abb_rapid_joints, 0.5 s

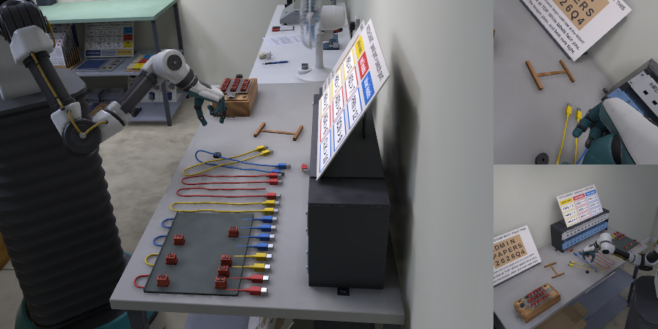R joints 5 30 120 16 -87 29, 446 -364 963, 1 0 -100, 95 -30 1, 22, tips 15 21 124, 15 73 126, 6 43 74, -10 41 66, -22 39 59. Torso joints 403. Base. Camera -122 -1648 1570, 41 78 -48, 87 -49 -7
MoveAbsJ [5.1,30.3,119.6,15.5,-87.4,29.2], vmax, fine, tool0;
g_MoveTo 21.7;
Set_thumb [14.6,21.2,124.1];
Set_index [14.7,72.8,125.6];
Set_middle [6.3,43.0,73.6];
Set_ring [-9.6,40.7,65.6];
Set_little [-21.6,38.7,59.2];
Set_torso [402.5];
Set_base [0.0,0.0,0.0];

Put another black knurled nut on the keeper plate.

MoveAbsJ [0.9,24.1,109.9,9.7,-74.4,25.4], vmax, fine, tool0;
g_MoveTo 21.8;
Set_thumb [14.3,21.3,124.1];
Set_index [14.6,72.3,125.6];
Set_middle [6.2,43.2,73.9];
Set_ring [-9.6,40.7,65.7];
Set_little [-21.2,38.8,58.8];
Set_base [0.3,0.1,0.0];
